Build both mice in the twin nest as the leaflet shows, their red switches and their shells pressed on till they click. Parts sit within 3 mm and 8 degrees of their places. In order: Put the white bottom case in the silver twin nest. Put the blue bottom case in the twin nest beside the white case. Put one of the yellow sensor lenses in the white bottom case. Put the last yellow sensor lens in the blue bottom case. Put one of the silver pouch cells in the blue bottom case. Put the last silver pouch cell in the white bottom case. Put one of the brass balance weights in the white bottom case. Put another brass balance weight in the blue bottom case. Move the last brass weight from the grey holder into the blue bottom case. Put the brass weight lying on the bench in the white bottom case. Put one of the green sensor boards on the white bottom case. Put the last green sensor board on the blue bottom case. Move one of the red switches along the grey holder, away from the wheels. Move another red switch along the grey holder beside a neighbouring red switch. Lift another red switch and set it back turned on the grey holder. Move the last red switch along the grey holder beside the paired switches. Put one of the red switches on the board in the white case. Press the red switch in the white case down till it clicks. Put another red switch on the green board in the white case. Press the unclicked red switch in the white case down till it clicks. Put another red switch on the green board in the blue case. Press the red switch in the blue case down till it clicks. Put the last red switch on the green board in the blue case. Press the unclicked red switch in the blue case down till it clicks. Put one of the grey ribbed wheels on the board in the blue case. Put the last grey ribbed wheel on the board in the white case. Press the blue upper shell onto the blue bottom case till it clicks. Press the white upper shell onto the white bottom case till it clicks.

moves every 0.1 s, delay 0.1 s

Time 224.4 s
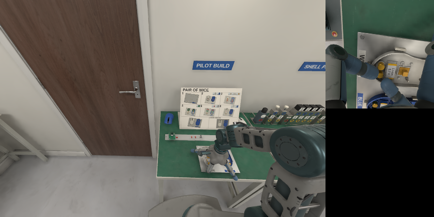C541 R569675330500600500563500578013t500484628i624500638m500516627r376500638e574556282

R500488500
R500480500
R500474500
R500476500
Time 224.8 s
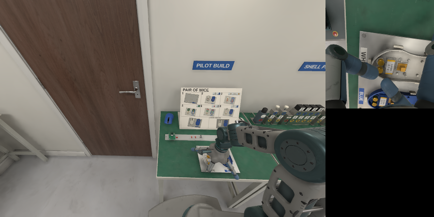C541 R569671330500600500563500578013t500484628i624500638m500516627r376500638e574555278

R500484500
R500492500
hold
R500499500
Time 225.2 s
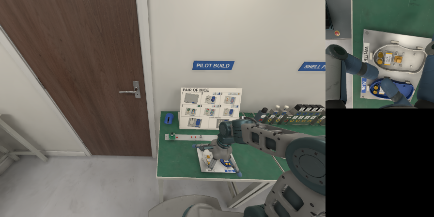C541 R569663330500600500563500578013t500484628i624500638m500516627r376500638e575554273

hold
hold
Rt500498503m500502504
Rt500483519m500517520
Rt500458531m500546532
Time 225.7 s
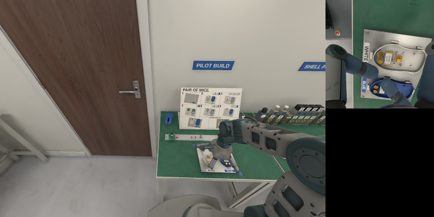C541 R569662330500600500563500578015t500483630i624500638m500517630r376500638e575554273

Rt500433525m500564527
Rt500441509m500560511
Rt500465498m500540499
Rt500487497
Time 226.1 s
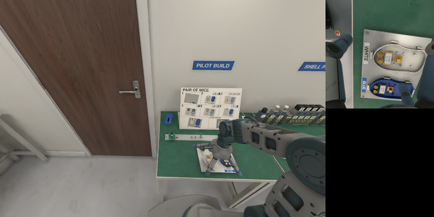C541 R569663330500600500563500578148t500414659i624500638m500581660r376500638e575554273

hold
hold
Rt500512500m500489500
hold
Rt500511499m500489499
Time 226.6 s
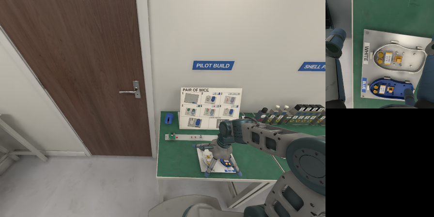C541 R569663330500600500563500578160t500410658i624500638m500591658r376500638e575554273

Rt500510499m500490499
Rt500512500m500489500
Rt500513500m500488500
Rt500513500m500488500
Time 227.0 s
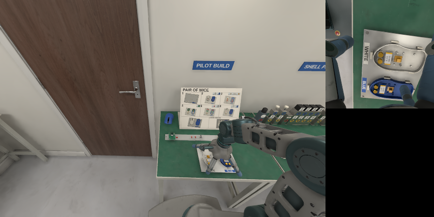C541 R569663330500600500563500578131t500426657i624500638m500576657r376500638e575554273

Rt500512500m500489500
Rt500512500m500488500
Rt500512500m500488500
Rt500512500m500488500
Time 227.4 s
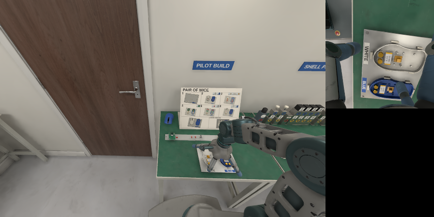C541 R569663330500600500563500578101t500442657i624500638m500562658r376500638e575554273

Rt500512500m500488500
Rt500512500m500488500
Rt500512500m500488500
Rt500512500m500488500
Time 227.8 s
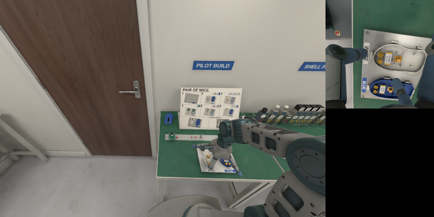C541 R569663330500600500563500578072t500457657i624500638m500548658r376500638e575554273

Rt500512500m500487500
Rt500512500m500487500
Rt500505500m500487500
Rt500505500m500489500
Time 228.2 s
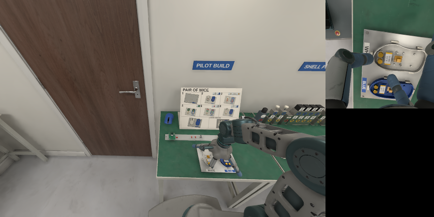C541 R569663330500600500563500578042t500472658i624500638m500533658r376500638e575554273

Rt500503500m500494500
Rm500497499
Rt500505498i498500502m500493497r504500503
Rt500501500i500500499m500498500r500500499
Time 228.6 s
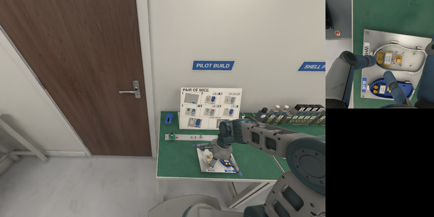C541 R569663330500600500563500578027t500477658i624500638m500524658r376500638e575554273

Rr499500499
Ri501500499
Rr499500500
hold
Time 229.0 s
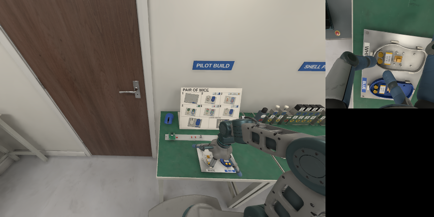C541 R569663330500600500563500578024t500478657i624500638m500522658r376500638e575554273

R498494502500501500500
R494485506500503500500
R485481515500507500500
R475486525500512500500
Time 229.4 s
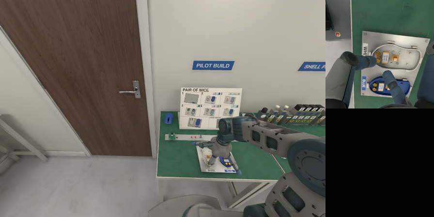C541 R567658332500600501565500576024t500478658i624500638m500522658r376500638e575553272

R466492535501516500500
R461497539501519500500
R459500540501520501500
R459501541501520501500
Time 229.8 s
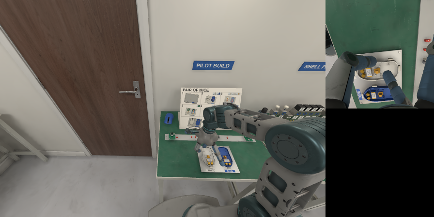C541 R552655347501600501582499557024t500478658i624500638m500522658r376500638e571554284

R460500541502520501500e480513538
R460500541502520501500
R459500540502520501500
R459500542502520501500
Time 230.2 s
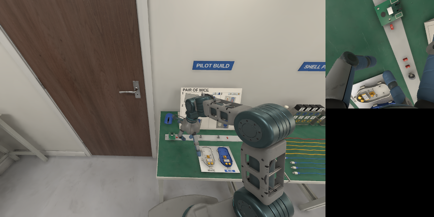C541 R535655365500600502595499530024t500478658i624500638m500522658r376500638e562560301

R462501539501519501500
R466502534501517501500
R473505527502513500500
R482508519502509500500
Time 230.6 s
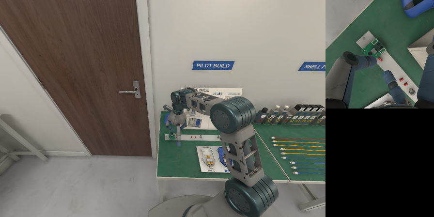C541 R519656380500600503600500503024t500478658i624500638m500522658r376500638e552565317

R490507510501505501500
R497504504
R499501501501500500500
hold
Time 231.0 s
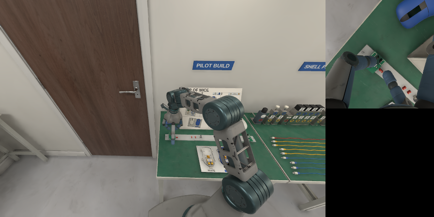C541 R515659384500600504600500497024t500478658i624500638m500522658r376500638e548568322

hold
hold
R500508499
R500516499e499509503
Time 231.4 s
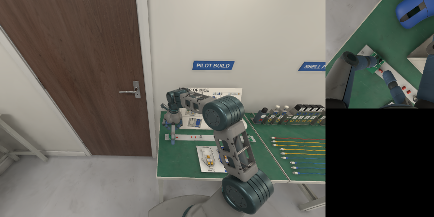C541 R515659384500600505600500497024t500478658i624500638m500522658r376500638e548568322

R500520499
R501519499
R500516500500499500500
R500511500
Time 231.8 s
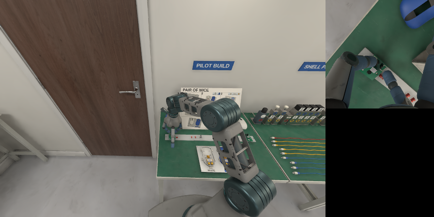C541 R515667384501600504600500497024t500478658i624500638m500522658r376500638e547572324

R500505500
hold
hold
Rt500505500m500494500
hold
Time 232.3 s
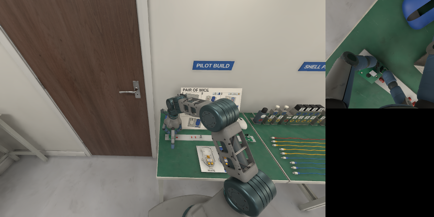C541 R515669384500600505600500498024t500478658i624500638m500522658r376500638e546573324

Rt500505500m500494500
Rt500505500m500494500
Rt500505500m500494500
Rt500501499m500497498
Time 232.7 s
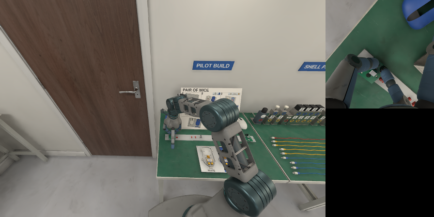C541 R515669384500600505600500498012t500484658i624500638m500515658r376500638e546572324

Rt500504497i497500502m500493495r502500502
Ri494500505r505500504
Rt500505498i493500506m500492497r506500506
Ri493500505m500493497r507500505
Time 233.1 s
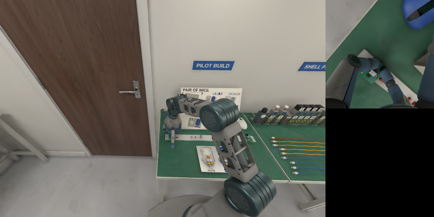C541 R515669384500600505600500498011t500485657i620500641m500514657r379500641e546572324

Ri493500505r507500505
Ri493500505r506500504
Rr507500505
R500498500i495500503r506500504
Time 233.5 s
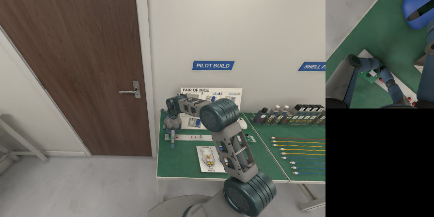C541 R515669384500600505600500498010t500485657i612500647m500514658r387500647e546572324

R501489499i496500503r505500503
R504480497
R513478488
R523482479500499500500
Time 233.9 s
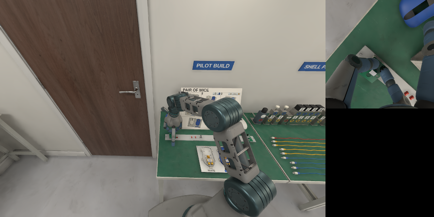C541 R516663383500600505600500498010t500485658i608500650m500514658r393500650e548570323

R532489471
R538496468499499500500
R542500469499499500500
R544500471
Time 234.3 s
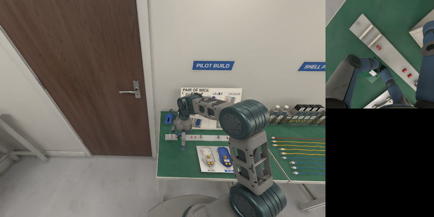C541 R531660371500600505600500499010t500485658i608500651m500514658r393500650e557564311

R545500473
R545500474
R545500474
R544500475
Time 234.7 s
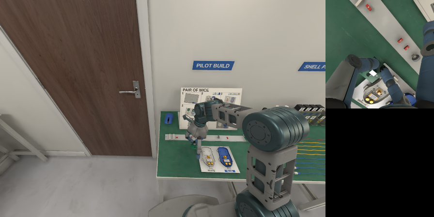C541 R550660359500600505600500500010t500485658i608500651m500514658r393500650e566559298

R538503479
R529506484
R519509490
R511511494e502505498
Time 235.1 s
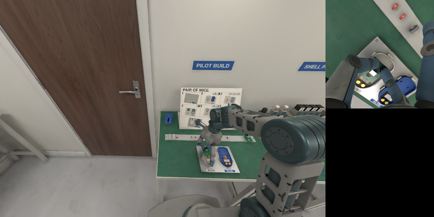C541 R565661351500600505600500500010t500485657i608500651m500514658r393500650e573557288

R505508498
hold
hold
hold
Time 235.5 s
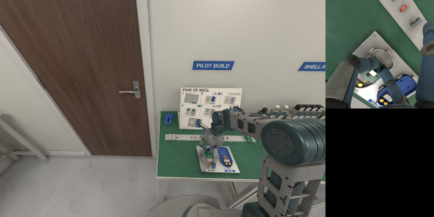C541 R567664350500600504600500500010t500485657i608500651m500514658r393500650e573558288

hold
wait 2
R500501499
R500503499500501500500
R500504500
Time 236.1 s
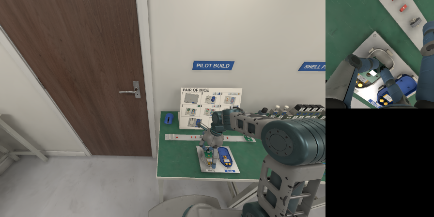C541 R567664350500600504600500499010t500485657i608500651m500514658r393500650e573558288

R500504500
R500504500
R500504499
R500504500
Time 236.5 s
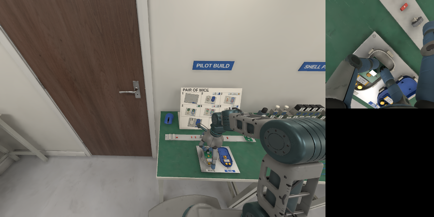C541 R567666350500600504600500499010t500485657i608500651m500514658r393500650e573558289

R500503500
R500502500
hold
hold
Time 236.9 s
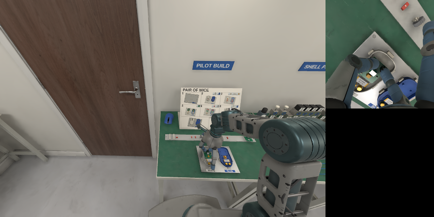C541 R567667350500600504600500499010t500485657i608500651m500514658r393500650e573559290

hold
Rt500502499m500496499
Rt500501500m500499500
Rt500498500m500502500
Rt500496500m500504499
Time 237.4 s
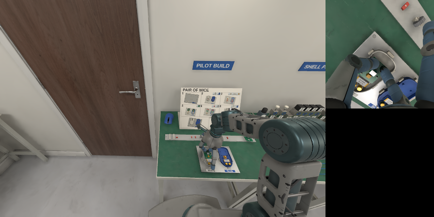C541 R567667350500600504600500499012t500485658i608500651m500515658r393500650e573559290

Rt500495499m500504499
Rt500497500i503500498r497500498
Ri509500493m500502500r490500494
Ri512500491r489500493
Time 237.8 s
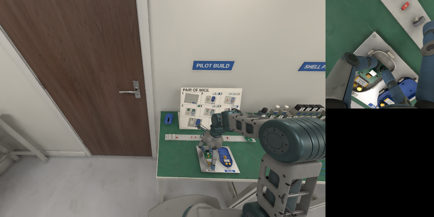C541 R567667350500600504600500499020t500480657i608500650m500519657r392500650e573559290

Ri512500491r489500492
Rr492500493
Ri505500496
hold
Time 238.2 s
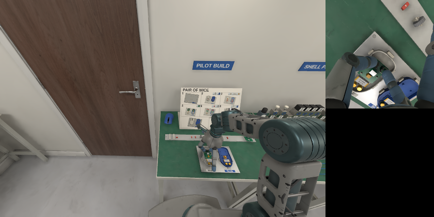C541 R567667350500600504600500499021t500480658i621500641m500520658r380500642e573559290

Rr498500498
R500494500i501500499
R501484500
R506476502
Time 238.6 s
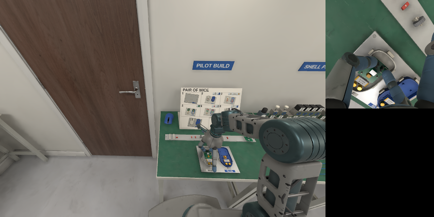C541 R567666349500600504600500499021t500480658i623500639m500520658r376500639e573558289

R515473503
R527476506500499500500t500498500m500502500
R539484509
R547492511500499500500
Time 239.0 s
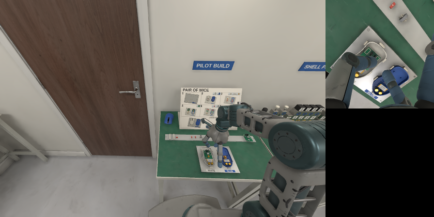C541 R573656351500600505600500499022t500479658i624500639m500520658r376500638e575556285

R550498512500499500500
R551500511500498500500
R552500512
R552500512500499499500e519512513
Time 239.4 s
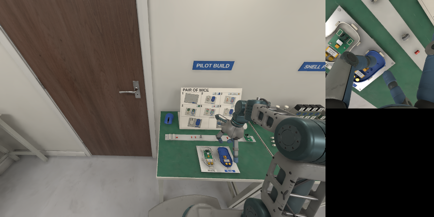C541 R594654356499600504600501501025t500478658i624500639m500522658r376500638e582558289

R551500512500499499500e520514514
R551500510500499499500e521514515
R551500511
R551500512501499499500
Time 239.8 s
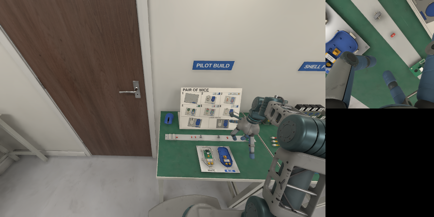C541 R614654360499600504600501503025t500478658i624500639m500522658r376500638e591564295

R551500512501498499500
R549501515
R545501522500499499500
R531501529
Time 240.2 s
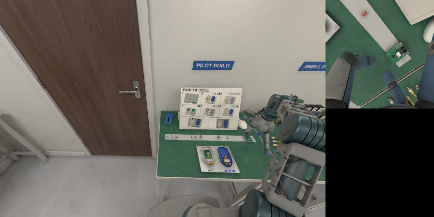C541 R638654366499600504600500505025t500478658i624500639m500522658r376500638e602571304

R509503533e507522529
R495507529
R494512518
R497511508
